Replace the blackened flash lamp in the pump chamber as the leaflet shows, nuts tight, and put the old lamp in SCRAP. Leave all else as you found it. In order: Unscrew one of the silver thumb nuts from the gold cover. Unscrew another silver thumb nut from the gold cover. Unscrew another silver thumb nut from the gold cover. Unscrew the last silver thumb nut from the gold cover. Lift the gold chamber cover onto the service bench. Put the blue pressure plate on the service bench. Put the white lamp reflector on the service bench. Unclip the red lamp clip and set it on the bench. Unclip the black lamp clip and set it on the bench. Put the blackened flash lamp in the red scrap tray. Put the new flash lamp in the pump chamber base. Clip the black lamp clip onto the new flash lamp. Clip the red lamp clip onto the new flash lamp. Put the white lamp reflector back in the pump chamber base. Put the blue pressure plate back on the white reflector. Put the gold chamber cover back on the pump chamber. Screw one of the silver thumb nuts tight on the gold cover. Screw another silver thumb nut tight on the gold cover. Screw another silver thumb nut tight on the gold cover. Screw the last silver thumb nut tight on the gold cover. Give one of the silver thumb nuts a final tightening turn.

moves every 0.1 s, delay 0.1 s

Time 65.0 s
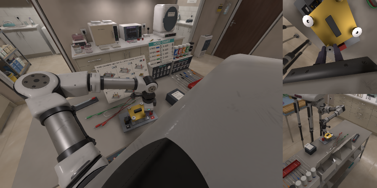C544 R508623337499600500501500600024e427545302

R511481515500530500500e507507510
R520484526500546500500e516515522
R525490532500554500500e523518528
R527495534500556500500
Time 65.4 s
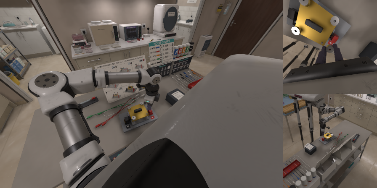C544 R515617346500600499556501583024e433550310

R528498535501556500500
R527501535501556500500
R525510532501556500500
R522519528500556500500
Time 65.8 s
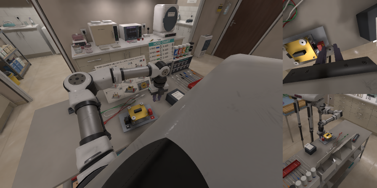C544 R528620363500600499600501503024e446558321

R515531520500556500500
R508540511501556499500
R503543504501556499500
R501541501501553500500
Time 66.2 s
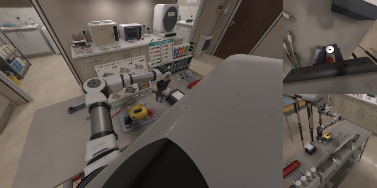C544 R531634367500600499576500435024e451569325

R500532500500539500500e501522502
R500521499500524500500
R499514499500511500500
R499509500
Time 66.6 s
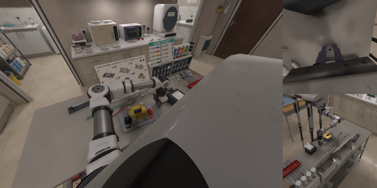C544 R531645367499600500544500410024e451576326

R500505500
hold
hold
R500500500
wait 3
R500500500500500500512
hold
hold
